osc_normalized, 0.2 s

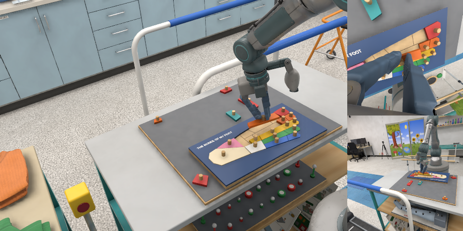R 464 -55 883, -13 -17 -98, -58 -79 22, 11. Base. Camera -133 571 1508, 73 -36 -58, -51 -85 -11

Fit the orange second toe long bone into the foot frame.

[-0.027, -0.041, -0.041, 0.006, 0.005, 0.105, 0.79, 0.000, 0.000, 0.000]
